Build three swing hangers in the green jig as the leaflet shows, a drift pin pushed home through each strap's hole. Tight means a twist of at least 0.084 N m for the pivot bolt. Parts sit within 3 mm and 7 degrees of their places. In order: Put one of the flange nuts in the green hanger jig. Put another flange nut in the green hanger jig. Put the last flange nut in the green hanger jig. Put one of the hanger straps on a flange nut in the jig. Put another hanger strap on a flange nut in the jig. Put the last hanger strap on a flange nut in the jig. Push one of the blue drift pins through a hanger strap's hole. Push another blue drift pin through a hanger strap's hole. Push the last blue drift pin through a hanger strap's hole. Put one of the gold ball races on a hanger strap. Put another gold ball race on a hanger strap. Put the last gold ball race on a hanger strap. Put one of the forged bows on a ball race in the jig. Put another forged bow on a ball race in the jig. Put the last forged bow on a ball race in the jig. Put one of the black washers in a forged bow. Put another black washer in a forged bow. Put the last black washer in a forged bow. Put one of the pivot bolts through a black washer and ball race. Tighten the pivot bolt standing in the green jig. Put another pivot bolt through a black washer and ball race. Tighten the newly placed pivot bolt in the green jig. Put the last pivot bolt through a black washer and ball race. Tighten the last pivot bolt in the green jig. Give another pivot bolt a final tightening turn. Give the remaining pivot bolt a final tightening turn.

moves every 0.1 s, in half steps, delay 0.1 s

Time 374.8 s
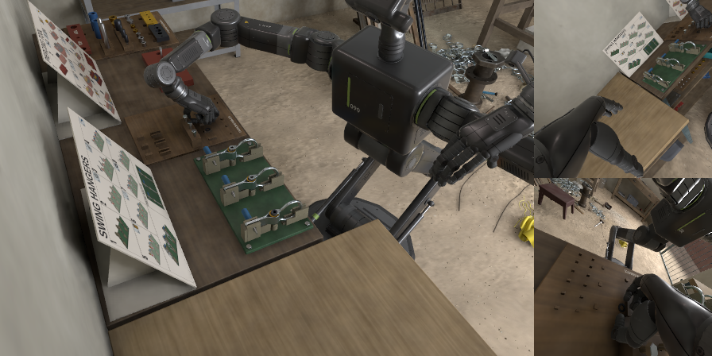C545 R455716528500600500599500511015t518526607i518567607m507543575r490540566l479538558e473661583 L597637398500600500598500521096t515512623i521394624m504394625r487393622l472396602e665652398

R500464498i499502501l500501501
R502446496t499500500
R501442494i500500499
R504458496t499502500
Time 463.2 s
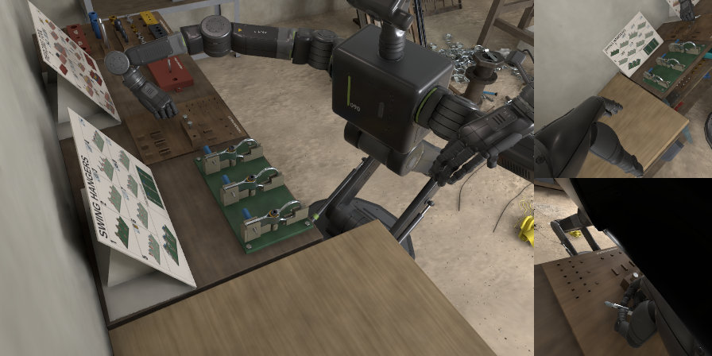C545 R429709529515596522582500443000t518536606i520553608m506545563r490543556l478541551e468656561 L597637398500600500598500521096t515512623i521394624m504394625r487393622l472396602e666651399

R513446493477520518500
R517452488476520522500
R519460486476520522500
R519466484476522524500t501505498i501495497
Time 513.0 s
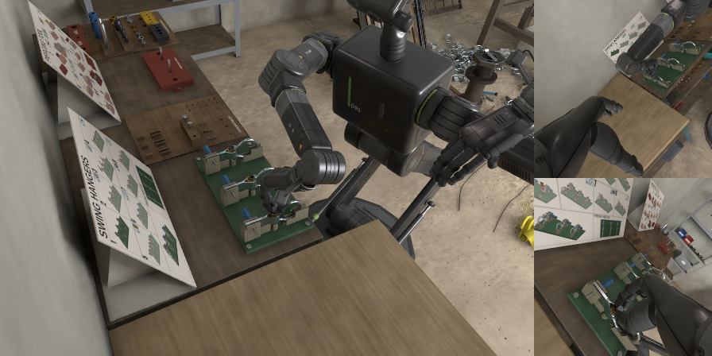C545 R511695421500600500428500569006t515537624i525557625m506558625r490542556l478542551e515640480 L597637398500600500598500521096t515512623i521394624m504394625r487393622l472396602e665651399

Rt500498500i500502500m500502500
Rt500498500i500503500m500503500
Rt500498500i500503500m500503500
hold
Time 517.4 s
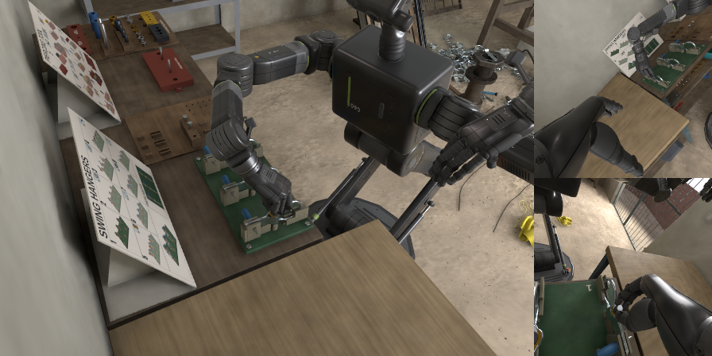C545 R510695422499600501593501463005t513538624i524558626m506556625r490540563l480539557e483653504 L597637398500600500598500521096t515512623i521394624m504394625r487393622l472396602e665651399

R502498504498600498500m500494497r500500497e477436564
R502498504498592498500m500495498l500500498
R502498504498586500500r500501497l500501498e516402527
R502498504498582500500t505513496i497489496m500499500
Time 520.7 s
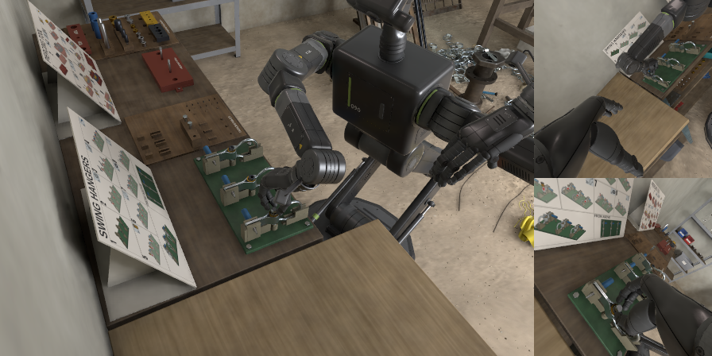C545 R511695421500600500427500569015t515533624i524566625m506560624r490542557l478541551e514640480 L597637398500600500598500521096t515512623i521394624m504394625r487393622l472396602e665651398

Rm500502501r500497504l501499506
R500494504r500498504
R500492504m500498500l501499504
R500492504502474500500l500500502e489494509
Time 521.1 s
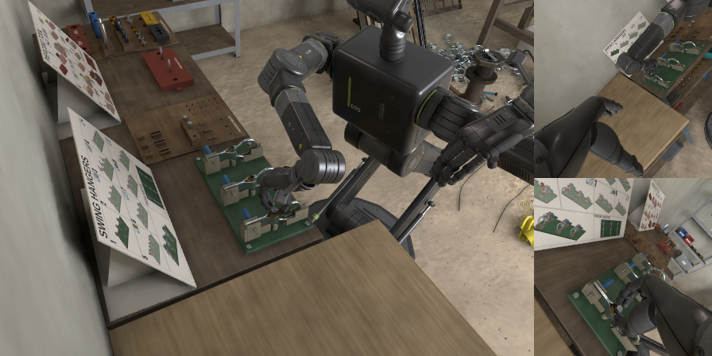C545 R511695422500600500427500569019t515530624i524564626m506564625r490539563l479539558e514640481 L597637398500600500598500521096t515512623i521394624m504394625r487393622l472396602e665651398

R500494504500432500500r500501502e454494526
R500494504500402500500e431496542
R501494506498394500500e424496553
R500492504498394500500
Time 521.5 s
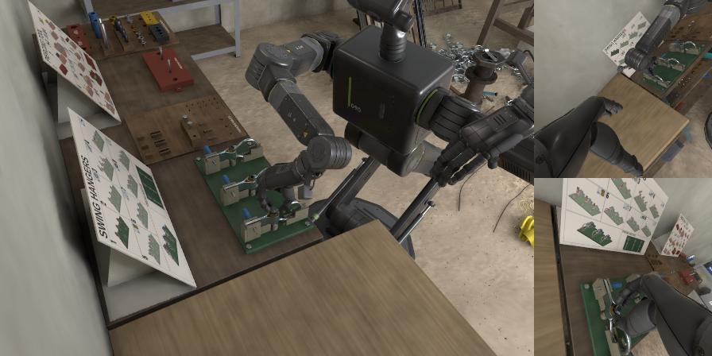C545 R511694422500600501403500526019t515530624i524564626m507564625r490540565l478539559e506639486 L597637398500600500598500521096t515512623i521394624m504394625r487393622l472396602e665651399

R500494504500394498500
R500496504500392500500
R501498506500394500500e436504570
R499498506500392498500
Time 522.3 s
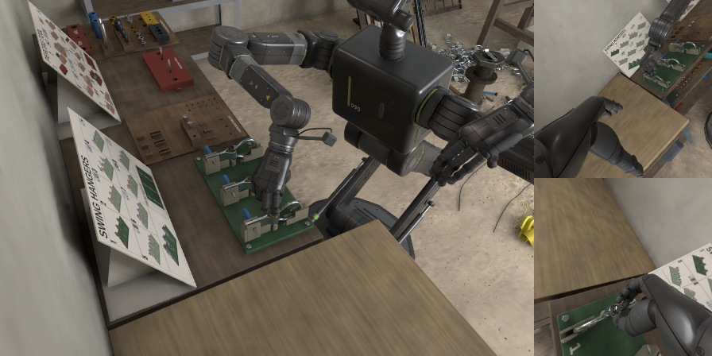C545 R511693423500600501468500405019t515530624i524564626m507564625r490540566l478539559e480641513 L597637398500600500598500521096t515512623i521394624m504394625r487393622l472396602e665651399

R496500500500408498500
R496500500500410498500
R496498502500408498500e499540488
R498498502500406498500
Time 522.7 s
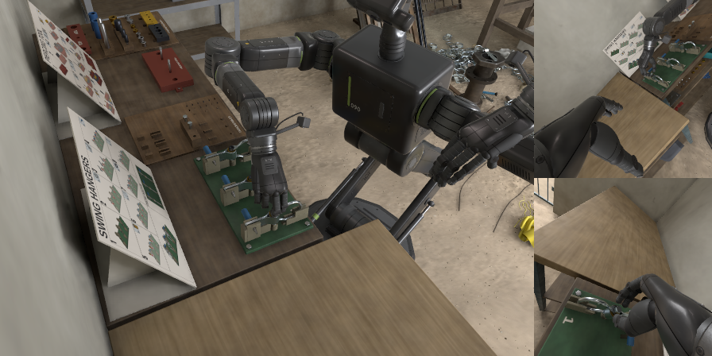C545 R511693422500600501533501405019t515530624i524564626m507564625r490540566l478539559e475651518 L597637398500600500598500521096t515512623i521394624m504394625r487393622l472396602e665651399

R500498500498402498500
R500502500498396500500e536530431
R500502500498392500500
R500500500500392500500
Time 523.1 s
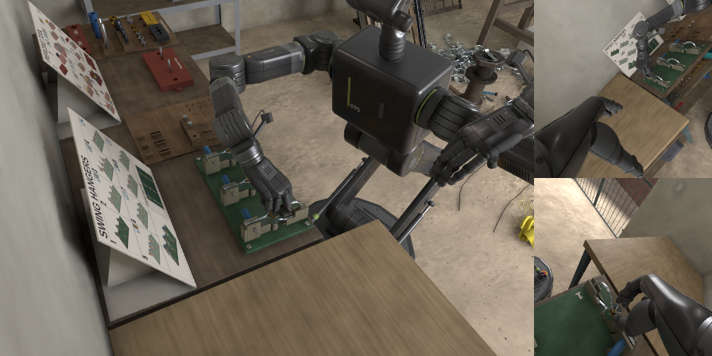C545 R510694422500600500586500449019t515530624i524564626m507564625r490540566l478539559e479658509 L597637398500600500598500521096t515512623i521394624m504394625r487393622l472396602e665651399

R502502502500394500500e586484400
R500504502500402500500e598462407
R500500502500422502500t500505500i500494500m500495500
R498500504500456502500
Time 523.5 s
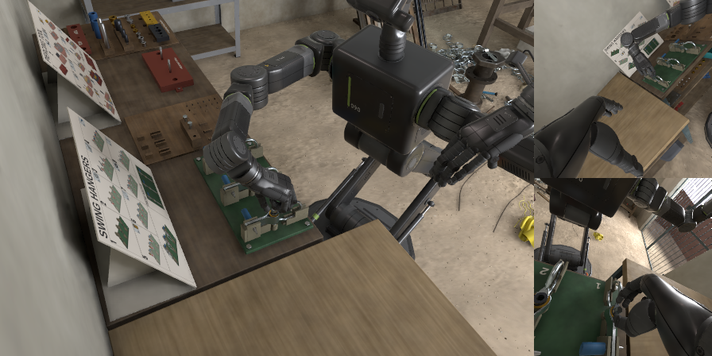C545 R510695422502600500598498517018t515530624i524564626m507564625r490540566l478539559e494656491 L597637397500600500598500521096t515512623i521394624m504394625r487393622l472396602e665651399

Rt500505500i500494500m500495500
Rt500505500i499494500m500495500
R500500504500502502500t500499500i499499500m500495500
R502500502500506502500t500502499i499497499m500499499
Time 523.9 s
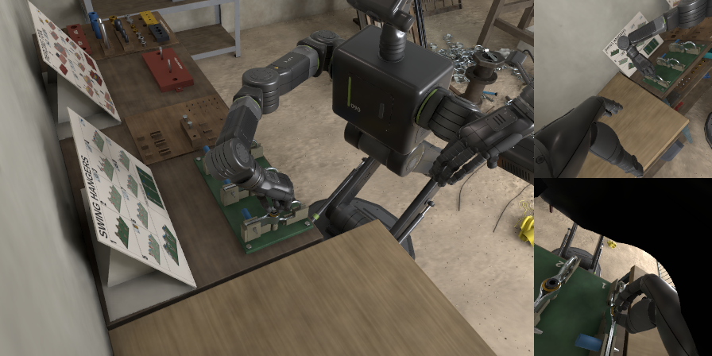C545 R510695422501600500596499529008t515534625i524557626m507558626r490540566l478539559e502654485 L597637398500600500598500521096t515512623i521394624m504394625r487393622l472396602e665651399

R500500502500526502500t501508497i499496498m499498498r500500499
R498500504500558502500t502515496i499494498m499497498r500500497l501500497e431500558
R497500506500588500500t502515496i499494498m499495498
R499498508498604500500t503515495i499493497m500494497r500500497e408494600
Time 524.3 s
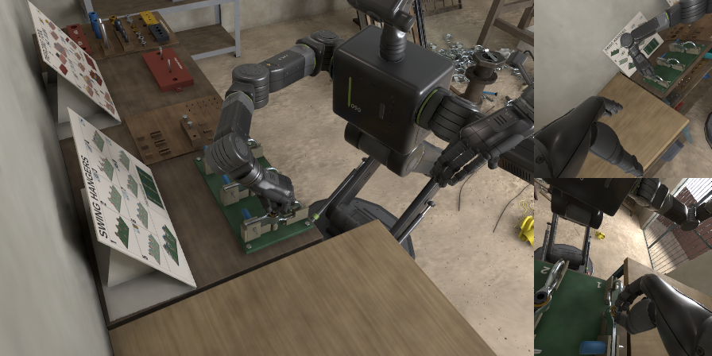C545 R510695422499600501600501502006t514536624i524557626m506557625r490540564l479539558e495655490 L598637397500600500598500521096t515512623i521394624m504394625r487393622l472396602e665651399

R501498506498608500500t503513496i498492497m500493497r500500497l501500498e424486599
R502498504498608500500i498492497m500492497l500500498
R504498504498604498500r500500497l500500498e463454578
R502496504498596498500m500493497r500500497l500500498e485424560
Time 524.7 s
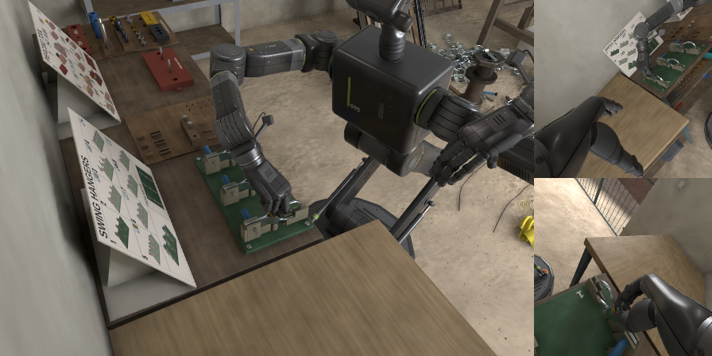C545 R510695422499600501575501434004t514538624i524556625m506557625r490540561l479539555e479652510 L597637398500600500598500521096t515512623i521394624m504394625r487393622l472396602e665652399

R502498504498590498500
R502498504498586500500r500501498l500501498
R502498504498582500500e537404505
R502498502500580500500
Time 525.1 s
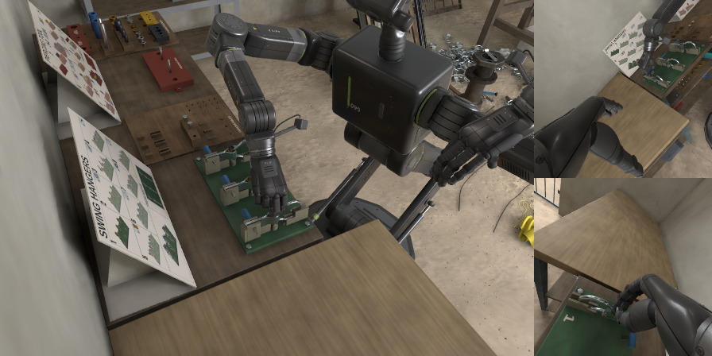C545 R511695422500600501522501402004t514537624i524556625m506556625r491540558l479540553e479636519 L597637398500600500598500521096t515512623i521394624m504394625r487393622l472396602e665651399

R500498502500582500500t504513496r499501499l500501499e552426477
R500498502500584500500e537466469
R502498502500590500500
R502498502500600500500r500502499l500501499
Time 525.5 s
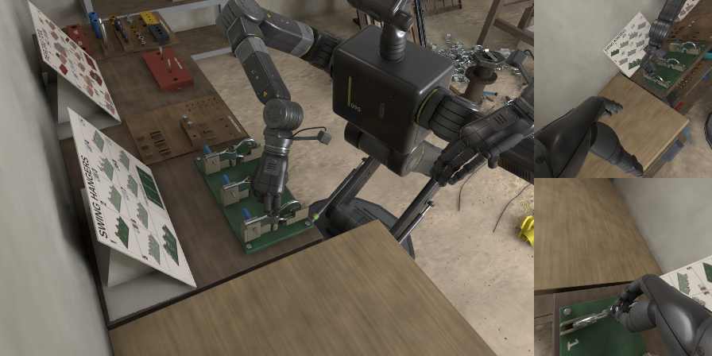C545 R511695422501600500465501406004t514537624i524556625m506556625r490541557l478541552e487621515 L598637398500600500598500521096t515512623i521394624m504394625r487393622l472396602e665651399

R502498502500606502500
R502498500500610502500
R502498500500608502500e545538422
R502498500500608500500e521582420
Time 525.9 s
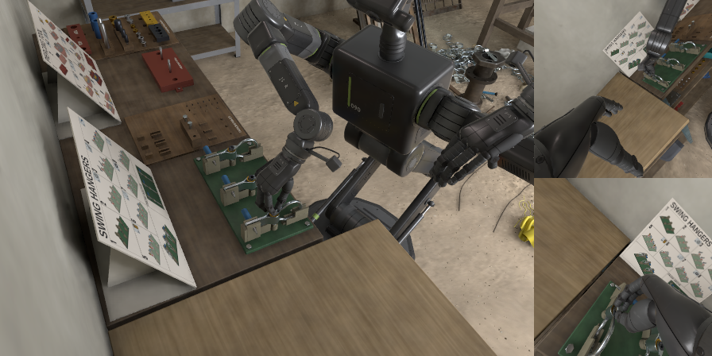C545 R511695422500600500411500455004t514537624i524556625m506556625r490543556l478542551e500618503 L598637397500600500598500521096t515512623i521394624m504394625r487393622l472396602e665651399

R500498502502608500500e513606421
R500498502502610498500e529606423
R502500504502610498500
R502500504502610500500e573536443
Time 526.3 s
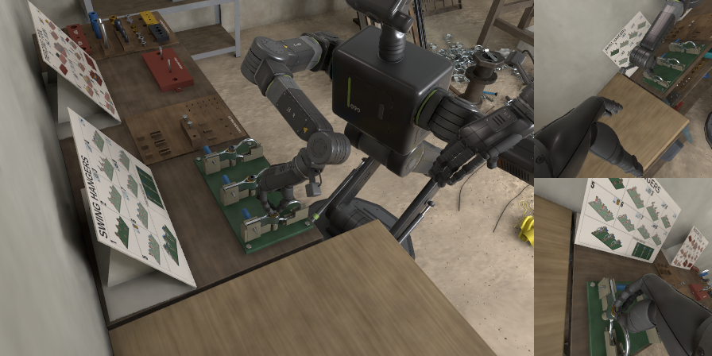C545 R511695421500600499404501528004t514537624i524556625m506556625r490543556l478542551e504636488 L597637397500600500598500521096t515512623i521394624m504394625r487393622l472396602e665652398

R502500504502582500500e570508456
R502498502500540500500
hold
hold
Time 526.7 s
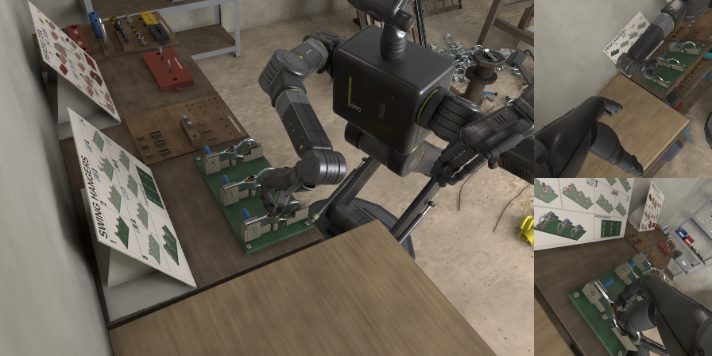C545 R511695421500600500427500569004t514537624i524556625m506556625r490543556l478542551e515640480 L598637397500600500598500521096t515512623i521394624m504394625r487393622l472396602e665651399

R500498504
hold
Rt504511496i498493498m500494497
Rt502505499i499497499m500497499
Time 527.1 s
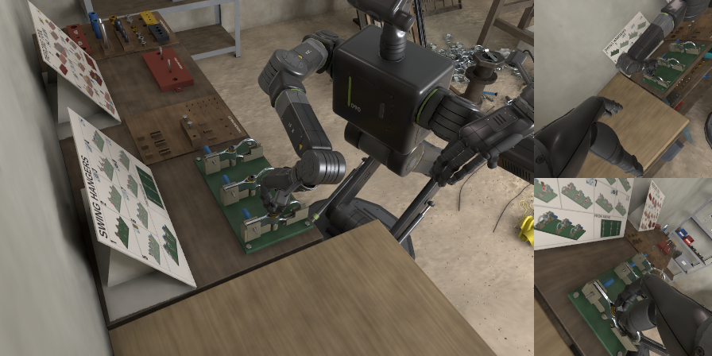C545 R511695421500600500427500569004t514537624i524556625m506556625r490543556l478542551e514640480 L597637398500600500598500521096t515512623i521394624m504394625r487393622l472396602e665651399

R500496504t500499500i500501500m500501500
hold
Rt500498500i500502500m500502500
Rt500498500i500502500m500502500
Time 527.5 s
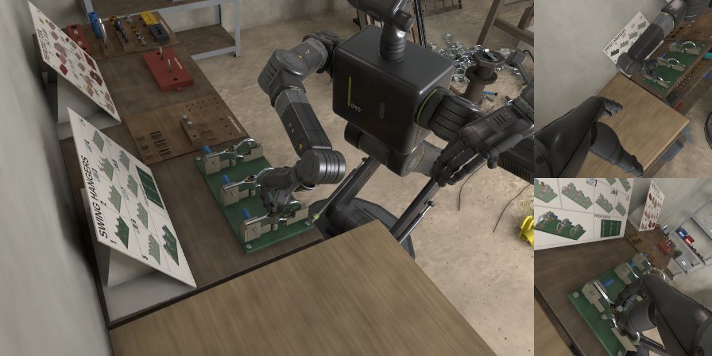C545 R511695422500600500427500568007t514536624i525558626m506558625r490543556l478542551e514640480 L597637398500600500598500521096t515512623i521394624m504394625r487393622l472396602e665651399

Rt500496500i500505500m500505500
Rt501496500i500506500m500506500r500499502l500500503
Ri499504500m500504500r500498506l501498505
R500498502m500501500r500499505l501497506
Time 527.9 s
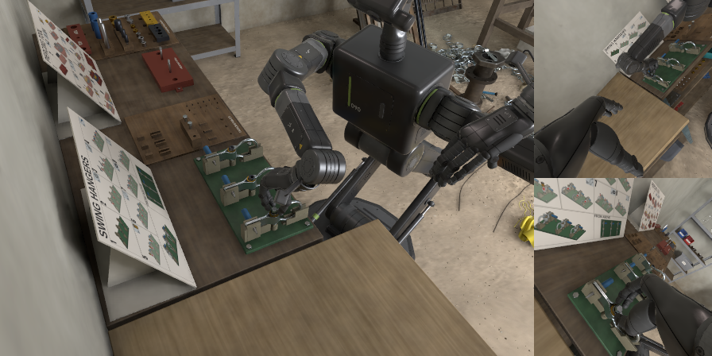C545 R511695422500600500427500568017t514532624i525563626m506563625r490542557l478542552e514640481 L597637398500600500598500521096t515512623i521394624m504394625r487393622l472396602e665651399

Rr500497504l500499503
R500496502r500498503l500500502
R500492504500498500500r500499503l500500502
R500492504500466500500r500500502e477498512
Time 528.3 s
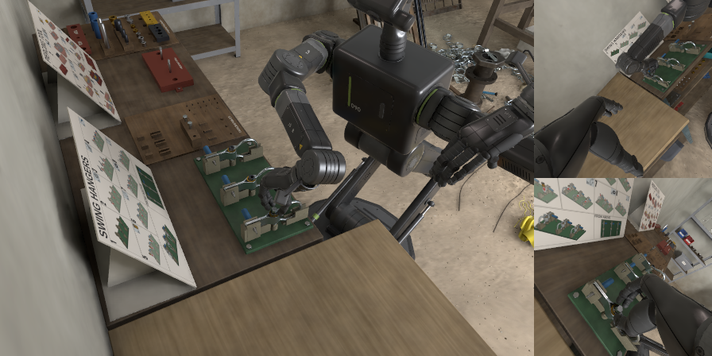C545 R511695421500600500427500568018t515531624i524564626m506563625r490539563l478540557e515640480 L597637398500600500598500521096t515512623i521394624m504394625r487393622l472396602e665651399

R500494504500426500500r500500502e449490533
R499494506500400500500r500501502l501500501e428494546
R501492506498392500500
R501494506498392498500
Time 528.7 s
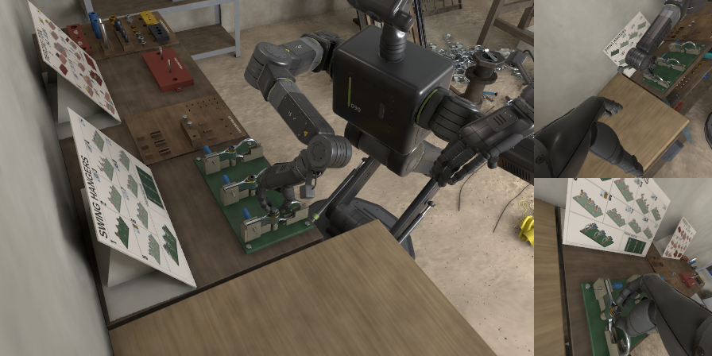C545 R511694422500600501403500523018t515531624i524564626m506563625r490540566l479540559e505638486 L597637398500600500598500521096t515512623i521394624m504394625r487393622l472396602e665651399

R500494504500392500500l500499501
R500496504500394500500
R500498504500394498500
R498498504500392498500e436516576
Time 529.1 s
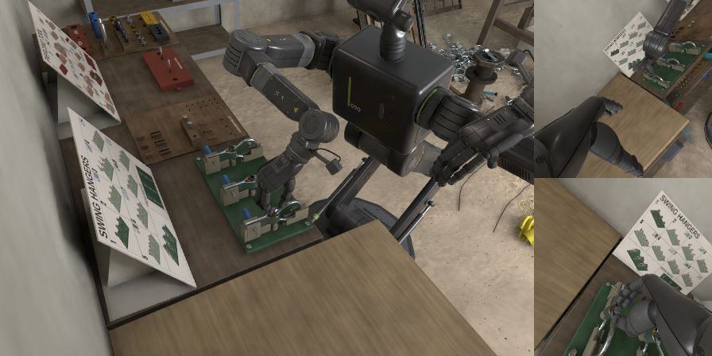C545 R511693422500600500414500449018t515531624i524564626m506563625r490540566l479539560e491637499 L597637398500600500598500521096t515512623i521394624m504394625r487393622l472396602e665651399

R498498504500394498500
R498498504498396498500
R498500504498398498500
R496500502500404498500
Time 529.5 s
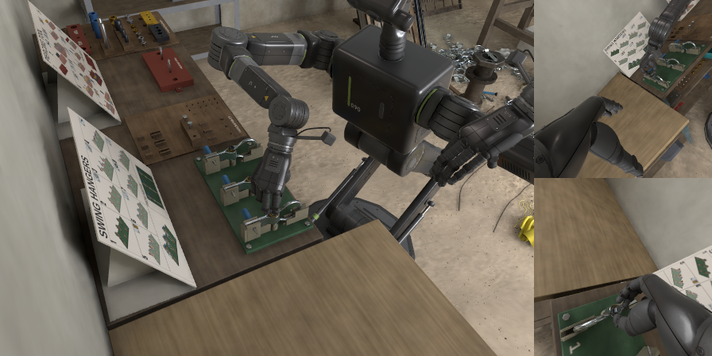C545 R511693422500600500471500404018t515531624i524564626m506563625r490540566l479539560e479642514 L597637398500600500598500521096t515512623i521394624m504394625r487393622l472396602e665651399

R496500502500408498500e483542518
R498498502500410498500
R498498502498408498500
R498500500500406498500
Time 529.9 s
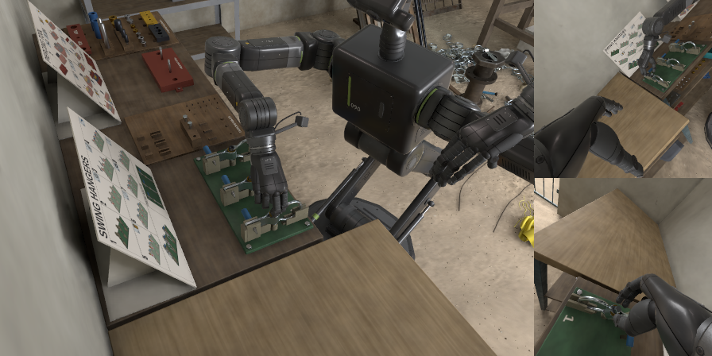C545 R511693422500600501535501406018t515531624i524564626m506563625r490540566l479539560e475651518 L597637398500600500598500521096t515512623i521394624m504394625r487393622l472396602e665651399

R498500500500400500500
R500500500500394500500
R500502502498392500500
R500502502498392500500
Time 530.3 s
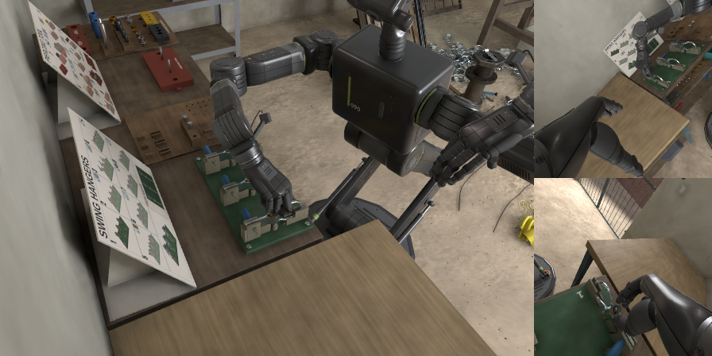C545 R510694422500600501588500452018t515531624i524564626m506563625r490540566l479539560e480660508 L597637398500600500598500521096t515512623i521394624m504394625r487393622l472396602e665651399

R502502502500396500500e586474402
R502502500500400500500t500501500i500499500e604454403
R500500502500426502500t500505500i500494500m500495500
R498498504500464502500
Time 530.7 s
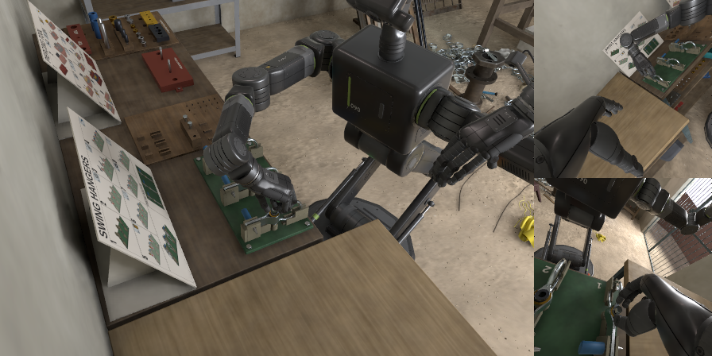C545 R511695421502600500598498521017t515531624i524563626m506563625r490540566l479539560e496657489 L597637397500600500598500521096t515512623i521394624m504394625r487393622l472396602e665651399

Rt500505500i500494500m500495500
R496500504t500505500i500494500m500495500
R500500504500504502500t501500500i500498500m500497500
R502500502500508502500t501505498i499497498m500498498r500500499l500500499
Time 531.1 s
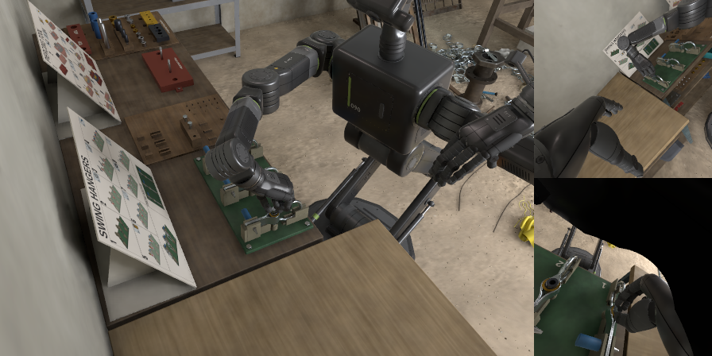C545 R510695422501600500596499529007t514535625i524557626m506558626r490540566l479539560e502655485 L597637398500600500598500521096t515512623i521394624m504394625r487393622l472396602e665651399

R500500502500530502500t502511496i499495497m500496497r500500497l501500497
R498500504500564502500t502516494i498494497m500495497e425506565
R497498506500592500500t502514495r500500497l501501497
R499498508500606498500i498493498m499494498r500500497l501500497e411500602
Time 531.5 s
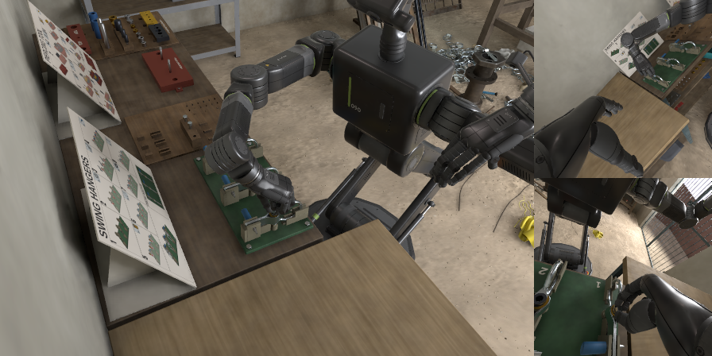C545 R510695422499600501600501500005t515537624i524557625m506557625r490540563l479539557e494656491 L598637397500600500598500521096t515512623i521394624m504394625r487393622l472396602e665651399

R503498506498610498500t502512496r500500497e426488599
R503498506498610500500r500500497l500500498
R502498504498604500500r500500497l500500498e464456571
R502498504498594500500e485430554
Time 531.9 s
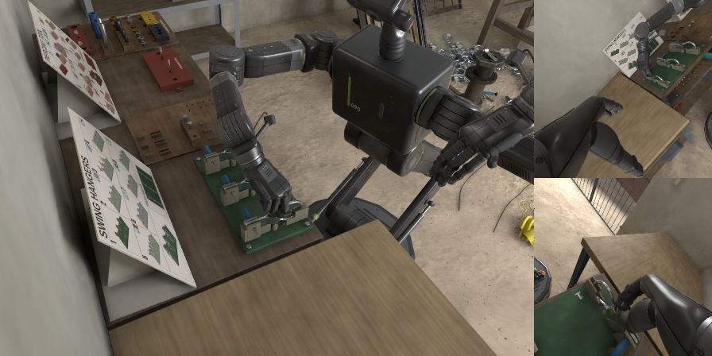C545 R510695422500600501572501431004t514538624i524557626m506557625r490540560l479539554e478653511 L597637398500600500598500521096t515512623i521394624m504394625r487393622l472396602e665651399

R502498504498588500500r500501498l500501498
R502498504498584500500
R502498504498582498500e528416504
R502498504500582498500r499501499l500501499
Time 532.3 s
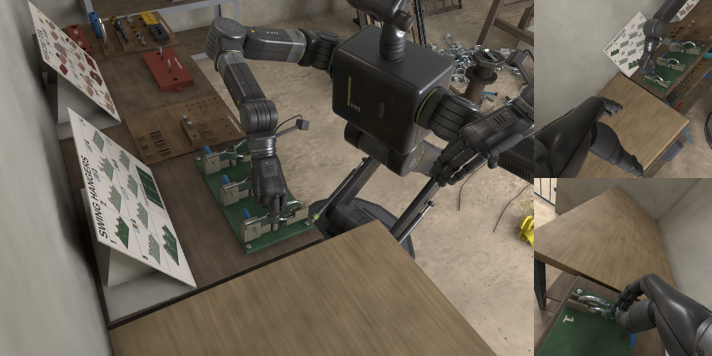C545 R511695422500600500519500402004t514537624i524557626m506556625r491541558l479540552e477639519 L597637398500600500598500521096t515512623i521394624m504394625r487393622l472396602e665651399

R502498502500584500500
R502498502500588500500e543458462
R502498502500596500500i498492497r500501499l500501499
R502498502500602500500e565468436
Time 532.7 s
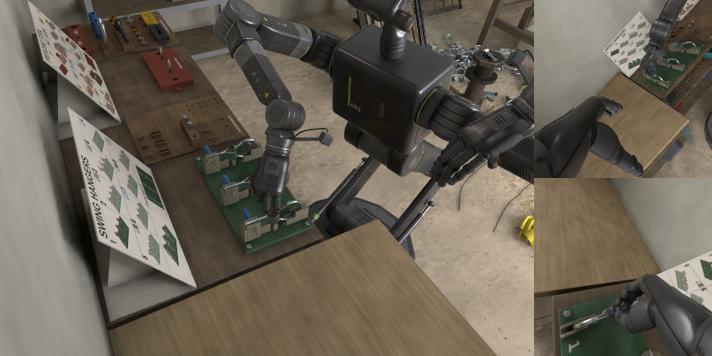C545 R511695422501600500460500408004t514538624i524557626m505556625r490541557l478541551e485625515 L598637398500600500598500521096t515512623i521394624m504394625r487393622l472396602e665651399

R502498500500608502500
R502498500500610502500
R502498500500610500500e545544420
R502498502502610500500e523586422
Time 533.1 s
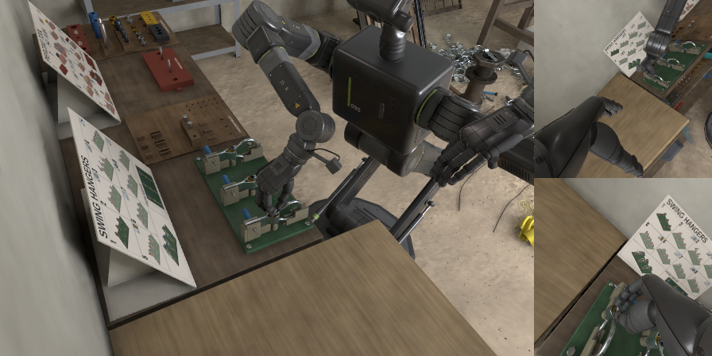C545 R511695422500600499409499459004t514537624i523556625m505556625r490542556l478542551e499620502 L598637397500600500598500521096t515512623i521394624m504394625r487393622l472396602e665651398

R500500502502608498500e521606424
R500500502502610498500e540592428
R502500504502610500500
R503500506504606500500e580520447
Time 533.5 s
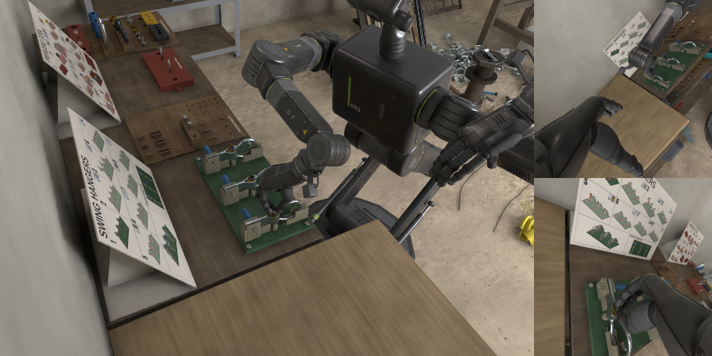C545 R511695421500600499406500534004t514537624i523556625m505556625r490542556l478542551e504638487 L597637398500600500598500521096t515512623i521394624m504394625r487393622l472396602e665651399

R502500504502570500500
R502498502500530500500
R500498504500506498500
hold
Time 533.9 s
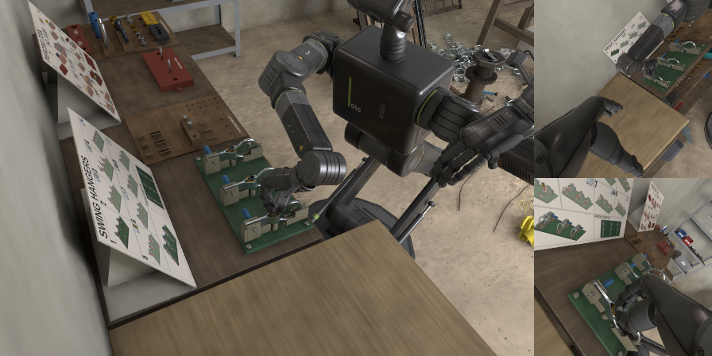C545 R511695421500600501427499569004t514537624i523556625m505556625r490542556l478542551e514641480 L598637397500600500598500521096t515512623i521394624m504394625r487393622l472396602e665651398

hold
hold
Rt501507498i499496498m500497498
Rt500501500i500499500m500499500
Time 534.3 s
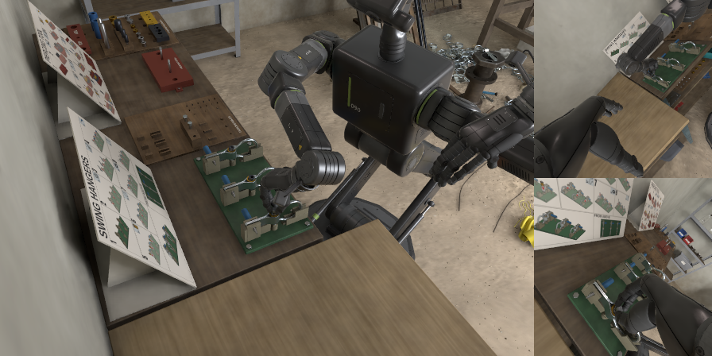C545 R511695421500600501427500569004t514537624i523556625m505556625r490542556l478542551e514641480 L597637398500600500598500521096t515512623i521394624m504394625r487393622l472396602e665651398

Rt500499500i500501500m500501500
Rt500499500i500501500m500502500
Rt500498500i500502500m500503500
Rt500497500i500503500m500503500
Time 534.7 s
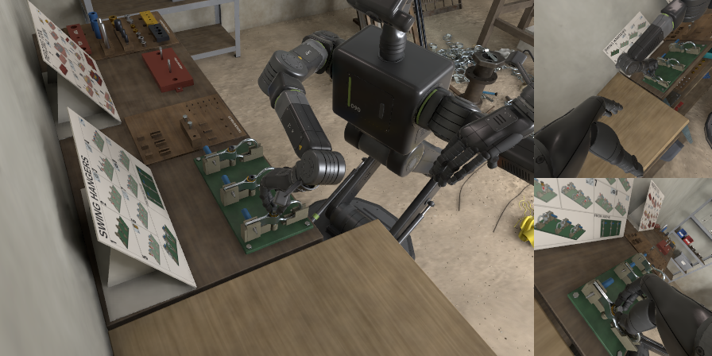C545 R511695421500600501427500569008t514535624i524558626m505558625r490542556l478542551e514641480 L597637398500600500598500521096t515512623i521394624m504394625r487393622l472396602e665651398

Rt500496500i499504500m500504500
Rt500498500i499504500
Ri500503500r500499501l500499501
Rt501499500r500497503
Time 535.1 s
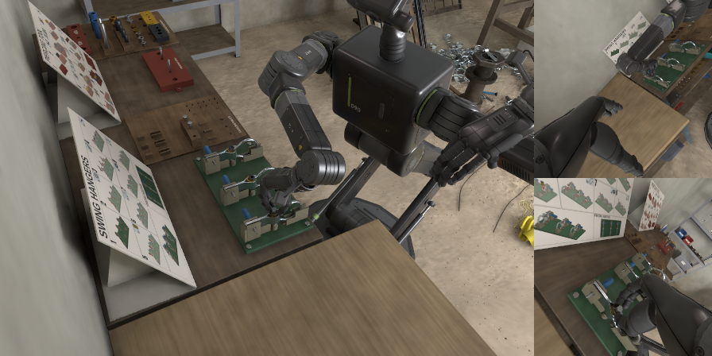C545 R511695421500600501427500569015t514532624i523563626m505562625r490542556l478542551e514641480 L597637398500600500598500521096t515512623i521394624m504394625r487393622l472396602e665651398

R500496504m501501500r500499506l501498505e508494497
R500492504t501498500r500499505l501499504
R500492504500480500500l500500504e491494507
R500494504500438500500r500500502l500499504e454498526
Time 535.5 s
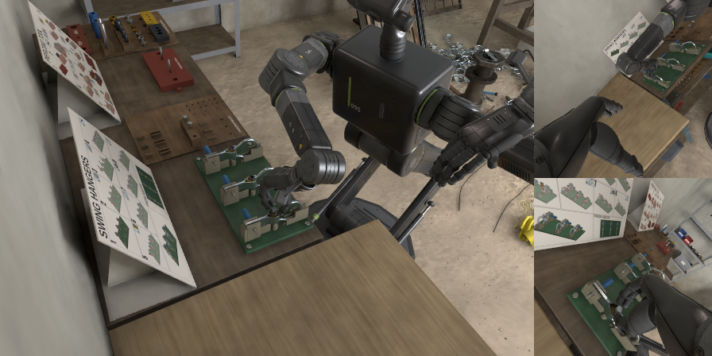C545 R511695422500600501427500568018t515531624i524564626m506563625r490540562l479540555e515639480 L597637398500600500598500521096t515512623i521394624m504394625r487393622l472396602e665651399

R500494504498404500500r500500502l500499504e430492544
R500492504498390498500r500500502l501499503e422494553
R500492504498390498500r500500502
R500494504500390500500r500500502
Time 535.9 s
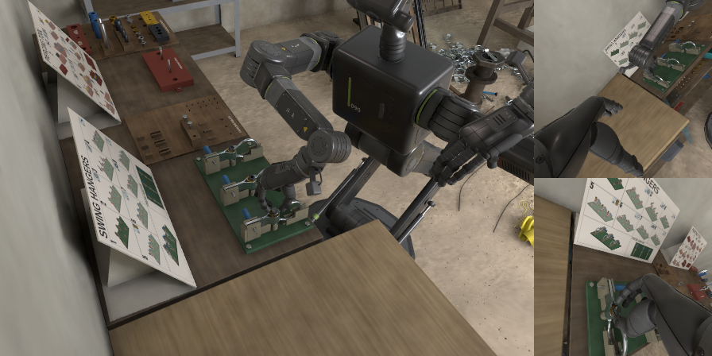C545 R511694422501600500400501509018t515530624i524564626m506563625r490540564l479539559e503638488 L597637398500600500598500521096t515512623i521394624m504394625r487393622l472396602e665651398

R501496506500390500500
R501498506500390500500e432504574
R499502506500390498500
R498502504500390498500e440524575
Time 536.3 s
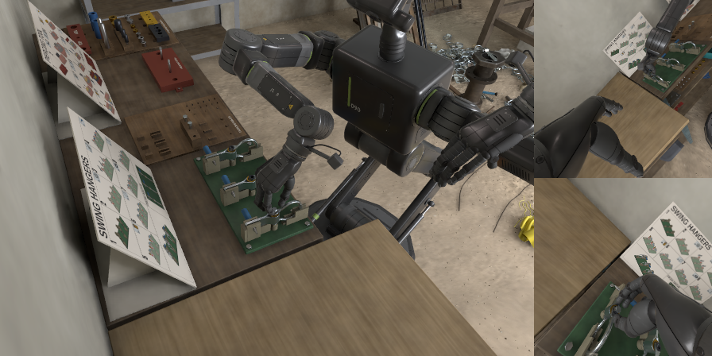C545 R511694422500600501423500436018t515530624i524564626m506563625r490540566l479539560e488638502 L597637398500600500598500521096t515512623i521394624m504394625r487393622l472396602e665651399

R498502504498392498500
R498502502498398498500
R498504502498410498500t500502500i500496499m500497500
R498502500500444498500t500504500i500494499m500496500
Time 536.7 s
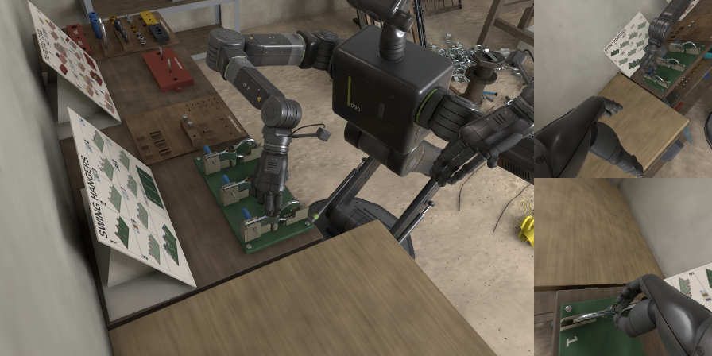C545 R511694423500600500486500401018t515530624i524564626m506563625r490540566l479539560e477644516 L597637398500600500598500521096t515512623i521394624m504394625r487393622l472396602e665651399

R498502502i500495500m500496500
Rt500503500i500496500m500495500
Rt500503500i500496500m500495500
R500500502500506500500t500503500i500495500m500501500
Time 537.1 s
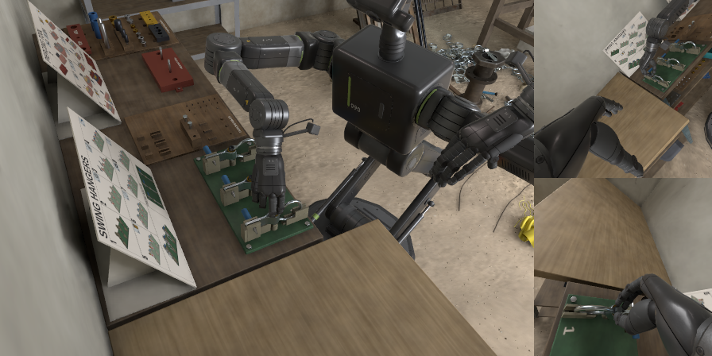C545 R511695422500600501503500400009t515534624i524557625m506558625r490540566l479539560e475648518 L597637397500600500598500521096t515512623i521394624m504394625r487393622l472396602e665651399

R500500502500516500500t500499500
R500502504500550500500t500501500i499500500m500498500e509498483
R500500504500582500500t501507498i499499499m500493498r500500499l500500499
R504498502500602500500t501512497i499496498m499492498r500500497l500500497
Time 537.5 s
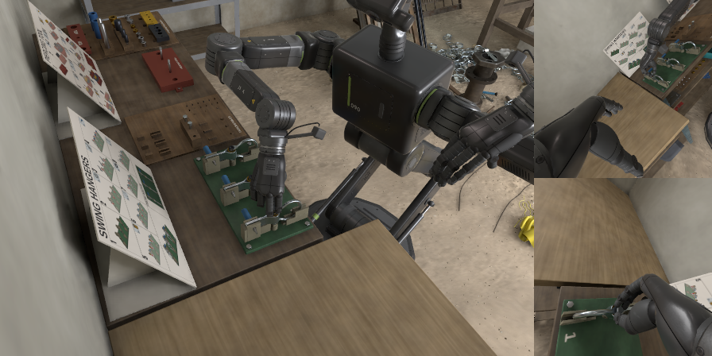C545 R511696423501600501480501402008t515534624i523555626m507559626r490540566l479539560e476648517 L597637398500600500598500521096t515512623i521394624m504394625r487393622l472396602e665651399

R502498500500610502500t502514495i499494497m499491496l501500497
R502498500500612502500r500500497e560470423
R502498502500612502500t502513496i499494498m500491496r500500497l501501497e571470418
R502496502500612502500
